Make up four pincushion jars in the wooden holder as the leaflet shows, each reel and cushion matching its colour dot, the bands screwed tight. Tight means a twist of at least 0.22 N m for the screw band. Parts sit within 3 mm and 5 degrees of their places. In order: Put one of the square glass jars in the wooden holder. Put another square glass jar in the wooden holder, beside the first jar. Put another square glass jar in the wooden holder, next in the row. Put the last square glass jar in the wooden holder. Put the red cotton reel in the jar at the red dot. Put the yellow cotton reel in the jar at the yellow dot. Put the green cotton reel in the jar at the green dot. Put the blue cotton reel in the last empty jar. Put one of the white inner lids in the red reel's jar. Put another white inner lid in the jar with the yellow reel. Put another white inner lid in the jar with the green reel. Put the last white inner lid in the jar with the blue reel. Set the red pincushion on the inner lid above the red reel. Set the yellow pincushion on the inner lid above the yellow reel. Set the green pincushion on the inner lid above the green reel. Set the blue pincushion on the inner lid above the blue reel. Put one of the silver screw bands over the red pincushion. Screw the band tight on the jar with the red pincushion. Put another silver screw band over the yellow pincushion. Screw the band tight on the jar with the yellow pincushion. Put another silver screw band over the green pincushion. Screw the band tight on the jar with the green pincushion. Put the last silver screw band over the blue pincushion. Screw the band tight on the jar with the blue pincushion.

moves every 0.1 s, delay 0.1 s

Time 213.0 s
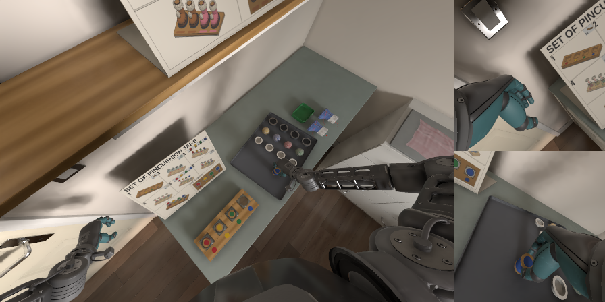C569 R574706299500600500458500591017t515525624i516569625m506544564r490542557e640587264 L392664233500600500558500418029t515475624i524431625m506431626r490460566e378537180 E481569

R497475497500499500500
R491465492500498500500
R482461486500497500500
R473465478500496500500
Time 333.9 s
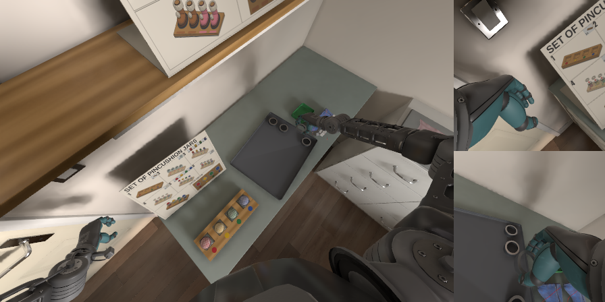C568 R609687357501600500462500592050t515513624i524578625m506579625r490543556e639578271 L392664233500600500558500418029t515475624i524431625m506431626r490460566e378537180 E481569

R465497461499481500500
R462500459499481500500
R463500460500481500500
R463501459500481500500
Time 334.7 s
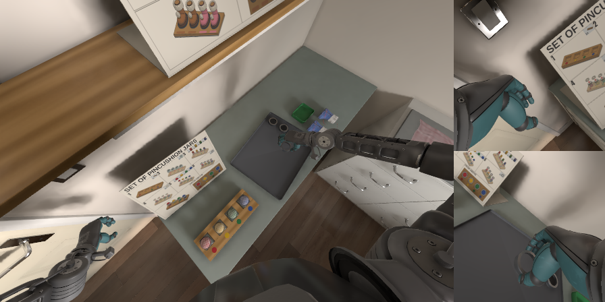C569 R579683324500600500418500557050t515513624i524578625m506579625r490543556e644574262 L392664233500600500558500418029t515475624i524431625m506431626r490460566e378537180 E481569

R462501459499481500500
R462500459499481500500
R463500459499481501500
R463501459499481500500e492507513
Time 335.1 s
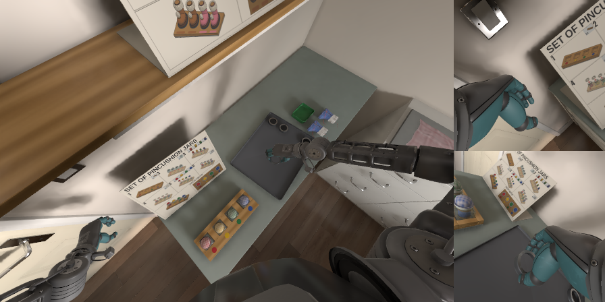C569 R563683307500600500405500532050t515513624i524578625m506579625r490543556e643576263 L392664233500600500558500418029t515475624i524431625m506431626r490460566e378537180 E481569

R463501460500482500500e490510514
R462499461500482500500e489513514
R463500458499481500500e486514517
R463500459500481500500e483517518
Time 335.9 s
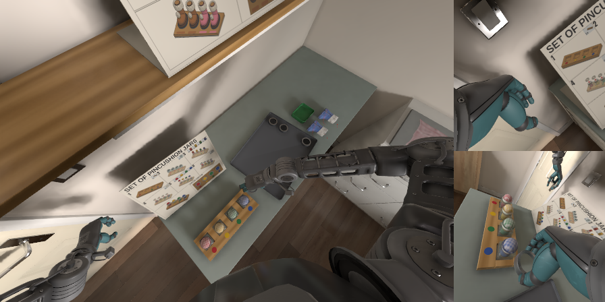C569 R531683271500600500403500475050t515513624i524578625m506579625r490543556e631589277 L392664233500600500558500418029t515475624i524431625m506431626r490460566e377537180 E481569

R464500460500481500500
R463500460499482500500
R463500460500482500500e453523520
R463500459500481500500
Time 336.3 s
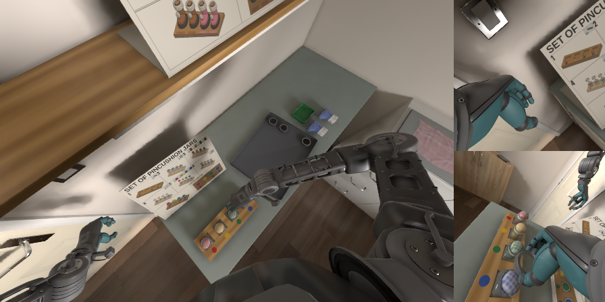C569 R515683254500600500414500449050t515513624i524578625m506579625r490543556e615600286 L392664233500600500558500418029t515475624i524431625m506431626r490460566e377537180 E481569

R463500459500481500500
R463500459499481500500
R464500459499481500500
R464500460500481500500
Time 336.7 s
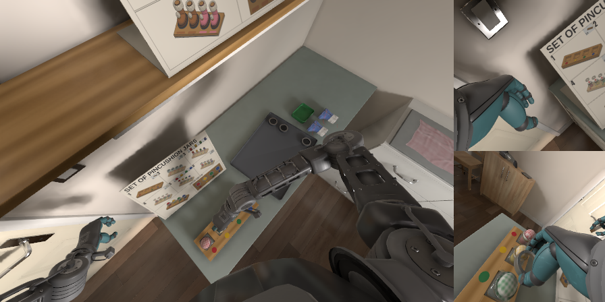C568 R498683236500600500432500427050t515513624i524578625m506579625r490543556e591609292 L392664233500600500558500418029t515475624i524431625m506431626r490460566e377537180 E481569

R465500461500482500500
R467500464500484500500
R474503472500487500500
R484508482500491501500
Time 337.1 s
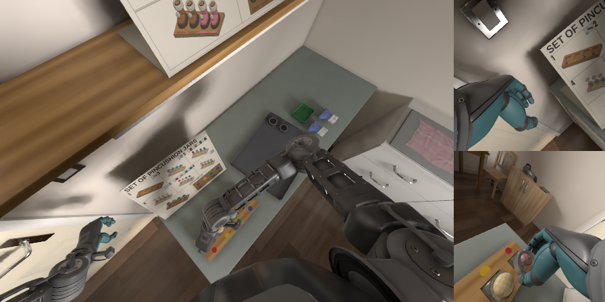C569 R483683219501600500454500411050t515513624i524578625m506579625r490543556e564615291 L392664233500600500558500418029t515475624i524431625m506431626r490460566e378537180 E481569

R492509491500495501500
hold
hold
hold
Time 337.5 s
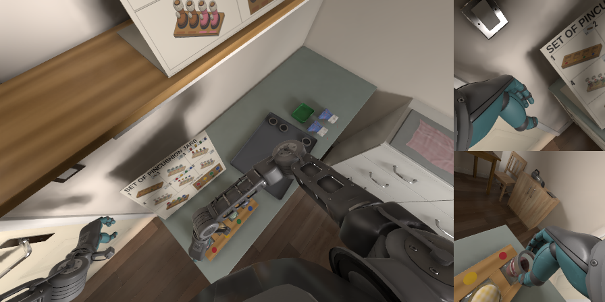C569 R478686214500600500463500407050t515513624i524578625m506579625r490543556e556617288 L392664233500600500558500418029t515475624i524431625m506431626r490460566e377537180 E481569

R500500500
hold
hold
R500502499501500499500
R500504498503500499500
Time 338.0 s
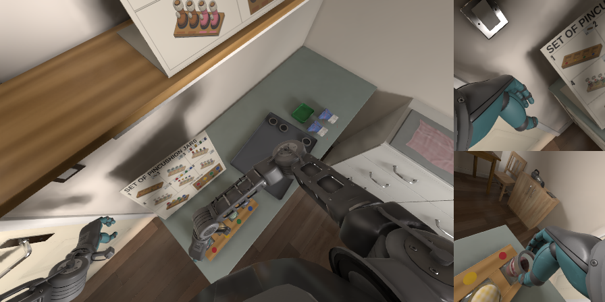C569 R478686214500600500462500407050t515513624i524578625m506579625r490543556e557617288 L392664233500600500558500418029t515475624i524431625m506431626r490460566e378537180 E481569

R500505496505500499500
R500505496506500499500
R499505496506500498500e488498498
R499504497506500498500
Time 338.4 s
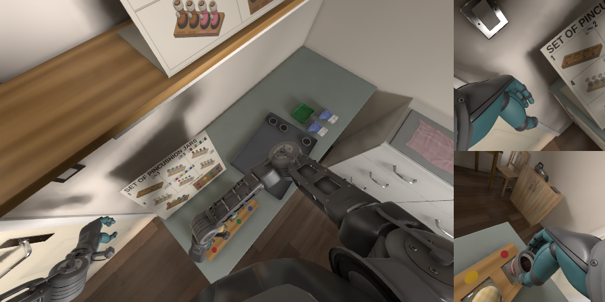C569 R478688213502600508463508408050t515513624i524578625m506579625r490543556e554618286 L392664233500600500558500418029t515475624i524431625m506431626r490460566e378537180 E481569

R499505497506500499500
R500505497505500499500
R500505498503500499500
R500505499
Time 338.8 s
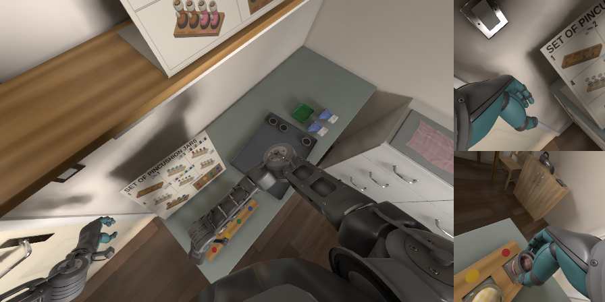C569 R478690212504599516463516409050t515513624i524578625m506579625r490543556e549617285 L392664233500600500558500418029t515475624i524431625m506431626r490460566e377537180 E481569

R500505500501500500500
R501504501
R501503502
R501502502499500500500
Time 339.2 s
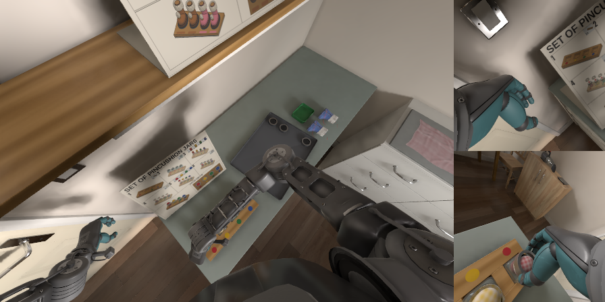C569 R478692212504598517463517409050t515513624i524578625m506579625r490543556e548618284 L392664233500600500558500418029t515475624i524431625m506431626r490460566e377537180 E481569

R500502502498500501500
R500502502497500502500
R501502502495500502500
R501502503493500502500
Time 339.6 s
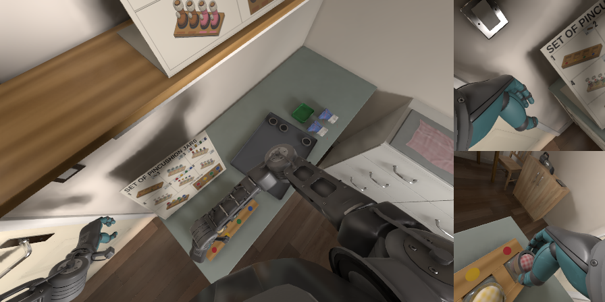C569 R478693212502599513463513408050t515513624i524578625m506579625r490543556e550618285 L392664233500600500558500418029t515475624i524431625m506431626r490460566e378537180 E481569

R501501503492500503500
R501501502493500503500
R500501501495500502500t501512499i500495500m500494499
R500500501497500501500t500505500i500498500m500498500
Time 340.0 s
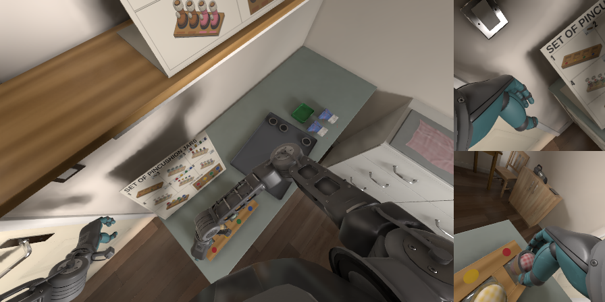C569 R479693213499600503462502407050t515513624i524578625m506579625r490543556e555619286 L392664233500600500558500418029t515475624i524431625m506431626r490460566e377537180 E481569

Rt500499500i500501500m500501500
Rt500497500i500503500m500503500
Rt500495500i500505500m500505500
Rt500494500i500507500m500506500r500498504
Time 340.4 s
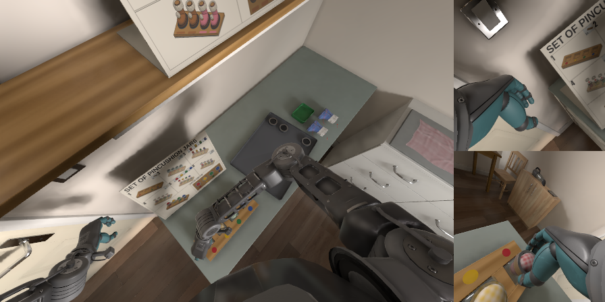C569 R479693213498600501462500407055t515511625i524581626m506581626r490543556e556619286 L392664233500600500558500418029t515475624i524431625m506431626r490460566e377537180 E481569

Rt500497500i500505500r500499505
Rr500499505
Rr500499506
Rr500499505
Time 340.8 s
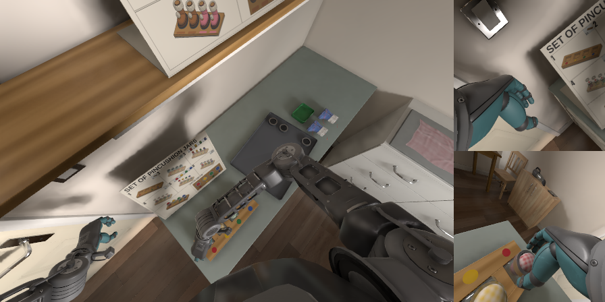C569 R479693213498600501462500407064t515507625i524586626m506586626r490541561e556619286 L392664233500600500558500418029t515475624i524431625m506431626r490460566e378537180 E481569

hold
R500501500499500499500r500500502
R499502500
R499503500499500499500
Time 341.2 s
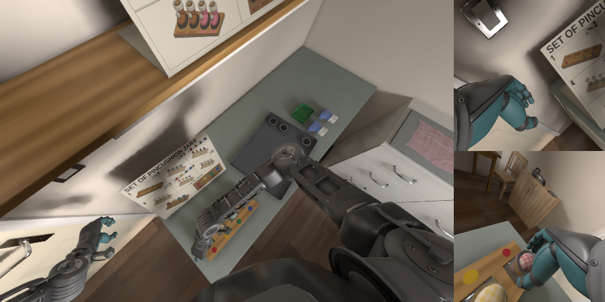C569 R479694213499600500462500407064t515507625i524586626m506586626r490540566e556619286 L392664233500600500558500418029t515475624i524431625m506431626r490460566e377537180 E481569

hold
R500501500500500499500
hold
hold
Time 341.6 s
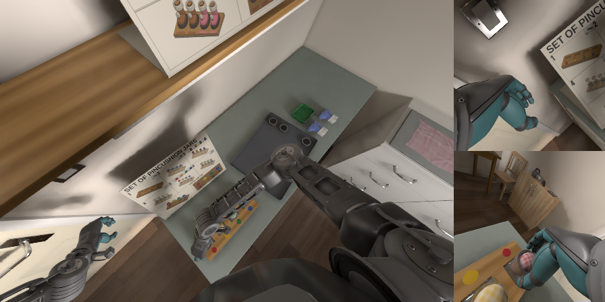C568 R479694213500600500463500407064t515507625i524586626m506586626r490540566e556619285 L392664233500600500558500418029t515475624i524431625m506431626r490460566e377537180 E481569

R501500500t500504500i500496500m500495500
hold
R501500500t500504500i500495500m500495500
Rt500504500i500495500m500495500
Rt500504500i500495500m500495500
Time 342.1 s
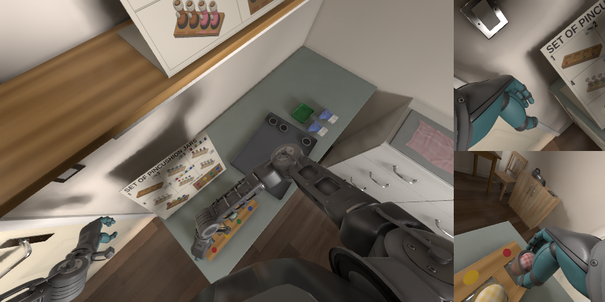C569 R479694213500600500463500407056t515511625i524582626m506582626r490540566e556619285 L392664233500600500558500418029t515475624i524431625m506431626r490460566e378537180 E481569

R500500500500502500500t500504500i500495500m500498500
R500500500500513500500t500499500i500499500
R500500501500527500500t500505500i499498500m500497499r500500499
R500501500500538500500t501510499i499496499m500494498r500500497
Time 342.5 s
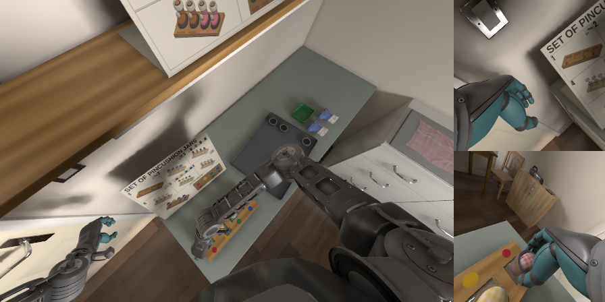C569 R479694213500600500455500411052t515512625i524578626m506580626r490540566e558620285 L392664233500600500558500418029t515475624i524431625m506431626r490460566e378537180 E481569

R499501500500544500500t501514498i499494499m500493498
R499500500501548501500r500500497
R499500500501550501500t501513498i499493499m500492498r500500497
R500501500501552501500r500500497
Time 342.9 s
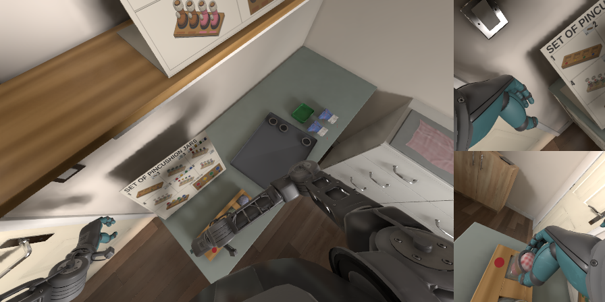C568 R478694213500600499411500455050t515514624i524578625m506579625r490540563e576633271 L392664233500600500558500418029t515475624i524431625m506431626r490460566e377537180 E481569

R500501501501554500500m500492499r500500497e524525424
R500500500501555500500
R500500500501555500500r500501497e499512427
R500501500501555500500
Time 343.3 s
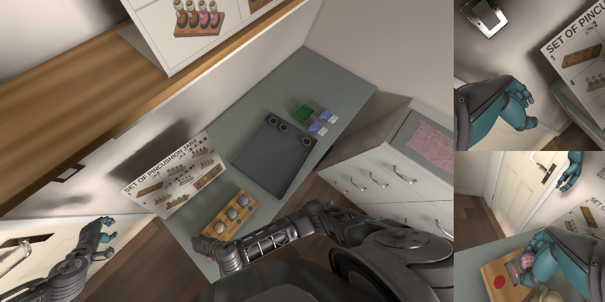C569 R478694214500600499405500532050t515513624i524577625m506578625r490540559e587644240 L392664233500600500558500418029t515475624i524431625m506431626r490460566e378537180 E481569

R500501500502554500500e478502437
R501501499502554500500r500501499
R501501499501555500500e464493447
R501500499500545499500
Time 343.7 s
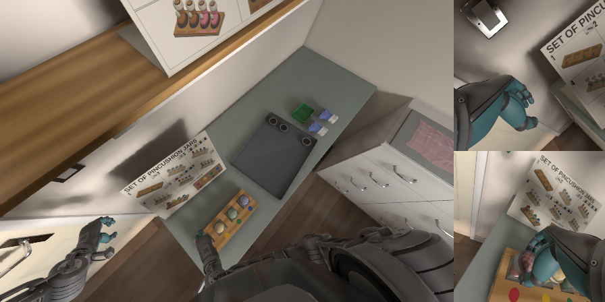C569 R478694214499600500459500591050t515513624i524577625m506578625r490542557e579645213 L392664233500600500558500418029t515475624i524431625m506431626r490460566e378537180 E481569

R501500499500530499500e475494479
R502501499501520499500e481498495
R501501499500517499500r500501499e483500502
R501501499500513500500t500506500i500497500m500497500e487501505
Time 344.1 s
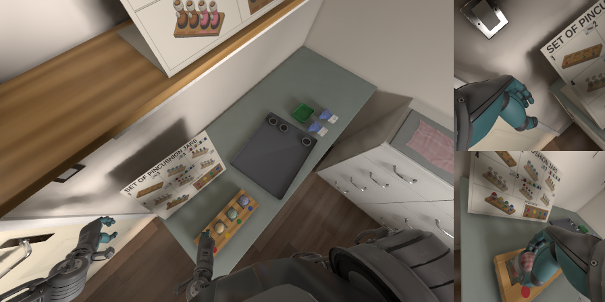C569 R479695214500600500509500600050t516513624i524577625m506578625r490542556e568643202 L392664233500600500558500418029t515475624i524431625m506431626r490460566e378537180 E481569

R501501500500506500500t499500500i500501500m500501500r500499500
Rt500498500i500502500m500502500r500499501e498501506
Rt500496500i500504500m500504500
Rt500493500i500508500m500508500r500499503
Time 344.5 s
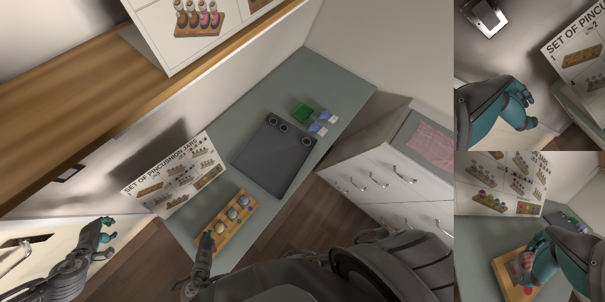C569 R479695213500600500521500598053t515512624i524579625m506580626r490542556e564643204 L392664233500600500558500418029t515475624i524431625m506431626r490460566e378537180 E481569

Rt500495500i499508500r500499505
Rt500498500i500504500m500504500r500498506
Ri500501500r500499506
hold
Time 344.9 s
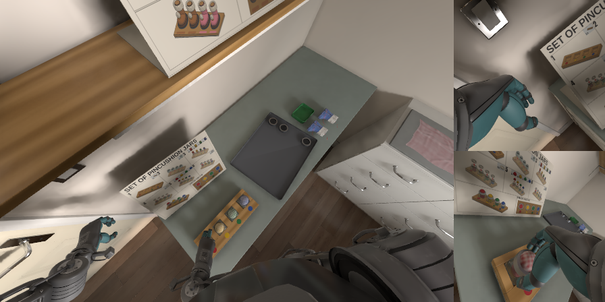C569 R479695214500600500521500598066t515506624i524587625m506587626r490541561e564643205 L392664233500600500558500418029t515475624i524431625m506431626r490460566e377537180 E481569

Rr500500503e498502505
hold
hold
hold
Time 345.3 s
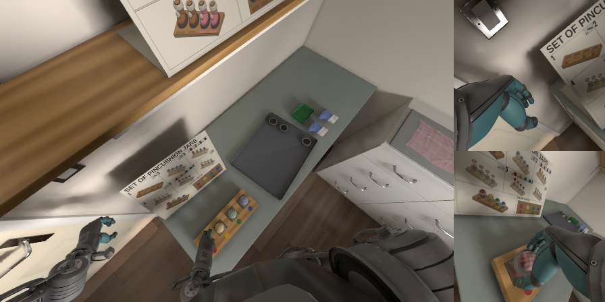C569 R479695214500600500521500598066t515506624i524587625m506587626r490540566e564643206 L392664233500600500558500418029t515475624i524431625m506431626r490460566e378537180 E481569

hold
R500499500500492500500
R499499500500478500500
R499500500500464500500
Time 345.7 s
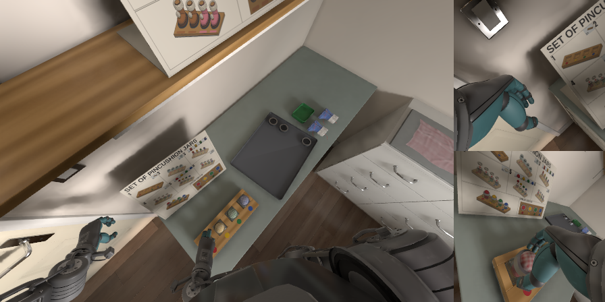C569 R479694213500600500512500599066t515506624i524587625m506587626r490540566e565644207 L392664233500600500558500418029t515475624i524431625m506431626r490460566e378537180 E481569

R499501500500453500500
R500500500500448500500
R500500500500446500500
R500500499499445500500e522495561
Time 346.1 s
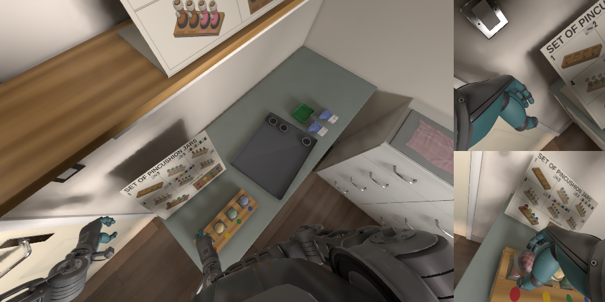C569 R478695213500600501444499583066t515506624i524587625m506587626r490540566e577646222 L392664233500600500558500418029t515475624i524431625m506431626r490460566e378537180 E481569

R500500500499446500500
R500499501499446500500e504484568
R500499500499446500500
R499499501499446500500e479472572
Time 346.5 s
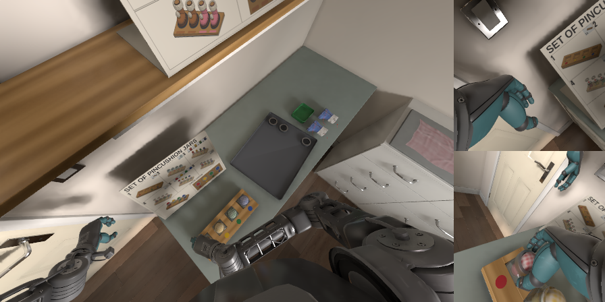C569 R478695213500600501401500516066t515506624i524587625m506587626r490540566e584642249 L392664233500600500558500418029t515475624i524431625m506431626r490460566e378537180 E481569

R499500501498447499500
R499499501498450499500
R499499501499455500500
R500500501499459499500
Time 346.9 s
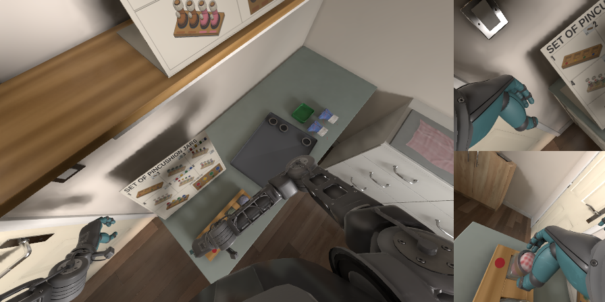C568 R479695213500600501418500442066t515506624i524587625m506587626r490540566e571628278 L392664233500600500558500418029t515475624i524431625m506431626r490460566e378537180 E481569

R499500501499468499500e456464524
R498499501499478499500t500505500i500495500m500495499e475482508
R500500499499482499500t500506500e487496499
R500500500499483500500i500495500m500495500e492502497
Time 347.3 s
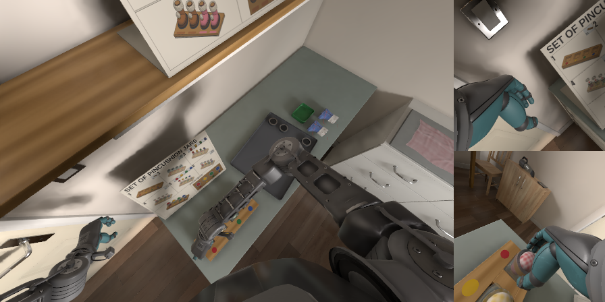C568 R479695213500600500451500413061t516509624i524584625m506585625r490540566e554615289 L392664233500600500558500418029t515475624i524431625m506431626r490460566e378537180 E481569

R499500500500489500500t499504500i500495500m500495500
R500500499500496500500t499504500i500495500m500495500
R500500500t500504500i500495500m500495500
Rt500502500i500499500m500499500
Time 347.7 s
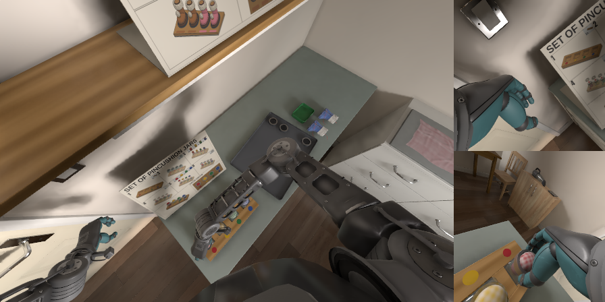C569 R479695213500600500463500407052t515512624i524579625m506579625r490540566e551614288 L392664233500600500558500418029t515475624i524431625m506431626r490460566e378536180 E481569

Rt501507500i499498500m500498500r500500498
Rt501513499i499495500m500496499r500500497
Rt501514498i499494499m500495498r500500497
Rt501514498i500492499m500493498r500500497
Rm500492499r500500497
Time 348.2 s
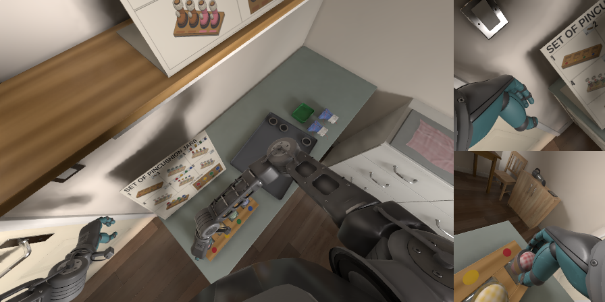C568 R479695213500600500463500407050t515514624i524579625m506579625r490540563e551614288 L392664233500600500558500418029t515475624i524431625m506431626r490460566e378536180 E481569

R500500500500501500500r500500497
R500500500500512500500i499492499r500500497
R500500500500526500500
R501500500500536500500r500501498e542529482
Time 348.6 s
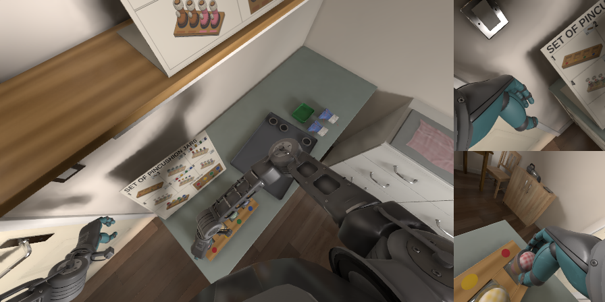C568 R479695213500600500451500413050t515514624i524579625m507579625r490540559e553615288 L392664233500600500558500418029t515475624i524431625m506431626r490460566e378536180 E481569

R500500500500542500500
R500501500500546500500
R499500500501549500500r500501498
R500500500501552500500
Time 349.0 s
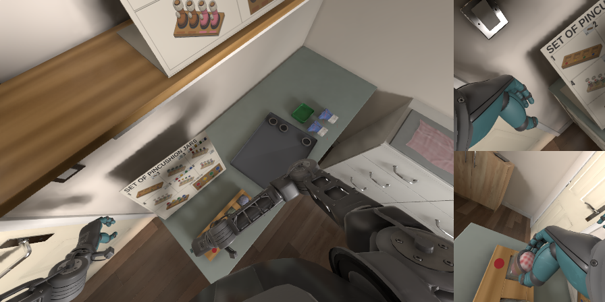C568 R478695213500600499409500459050t515514624i524579625m507579625r490541558e573630276 L392664233500600500558500418029t515475624i524431625m506431626r490460566e378537180 E481569

R500501500501554501500e529529426
R500501500502555501500r499502499
R500500500502555500500e502516428
R500501500501555500500
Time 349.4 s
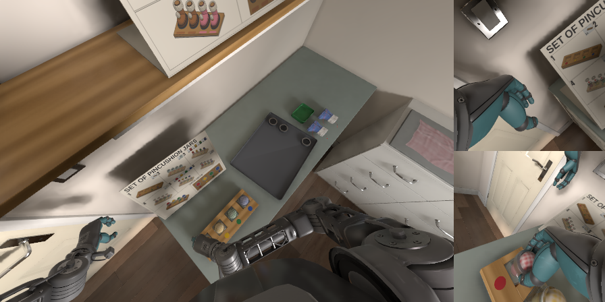C568 R478695213500600499407500538050t515513624i524578625m507578625r490543555e586643245 L392664233500600500558500418029t515475624i524431625m506431626r490460566e377537180 E481569

R500501500501555500500e481506435
R501501499501555500500
R500501500501555500500e466496444
R501500499501548500500
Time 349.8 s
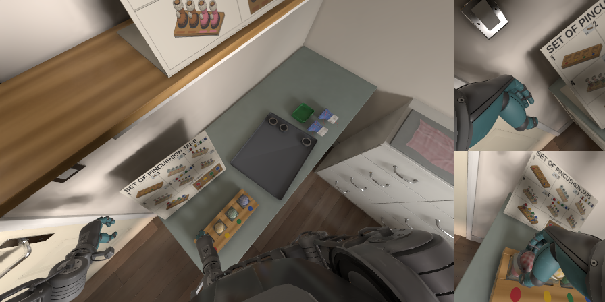C569 R479695214499600499465501593050t515513624i524578625m507578625r489544555e579646218 L392664233500600500558500418029t515475624i524431625m506431626r490460566e378537180 E481569

R501500499501534499500e474494474
R501501499500522499500e480497492
R501501500500518499500e483498497
R501501499500514499500t501508499i499496499m500497499
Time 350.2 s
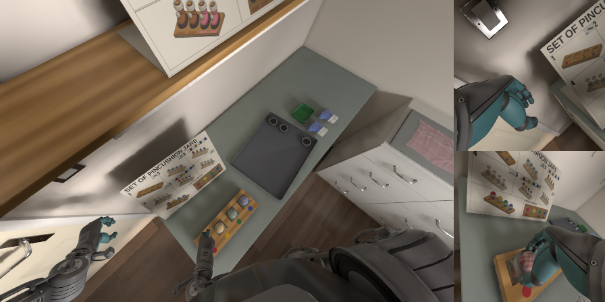C568 R479695214499600500511500599050t515513624i524578625m507578625r489544555e567644206 L392664233500600500558500418029t515475624i524431625m506431626r490460566e378537180 E481569

R501501499500507500500t500501500i500499500m500499500
Rt500498500i500502500m500502500
Rt500496500i500504500m500504500
R500500500t500493500i500508500m500509500r500499502
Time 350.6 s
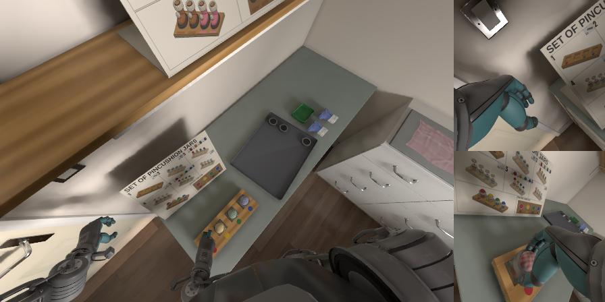C568 R479695213499600500521500598053t515512624i524580625m507580625r489544555e564643204 L392664233500600500558500418029t515475624i524431625m506431626r490460566e378537180 E481569

Rt500495500m500507500r500499505
hold
Rr500499505
Ri499500500r501499505
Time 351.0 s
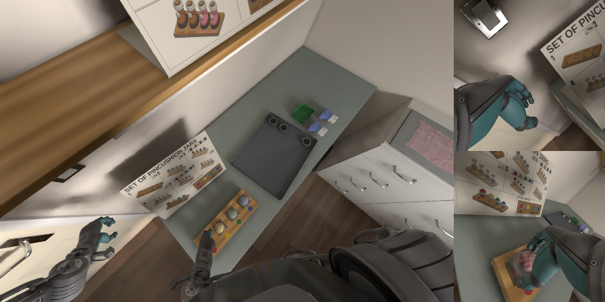C568 R479695213500600500521500598066t515506624i524587625m507587625r489543560e564643204 L392664233500600500558500418029t515475624i524431625m506431626r490460566e378537180 E481569

Rr501499504
Rt500501500r500499503
Rr500499502
hold
hold
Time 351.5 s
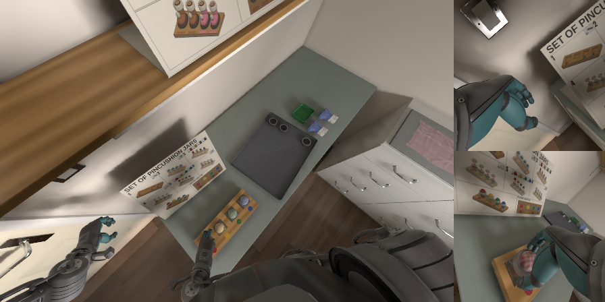C569 R479695214500600500521500598066t515507624i523587625m507587625r490541566e564643204 L392664233500600500558500418029t515475624i524431625m506431626r490460566e378537180 E481569

R500500500500494500500
R499500500500481500500
R500500500500467499500e522508528
R500500500500456499500
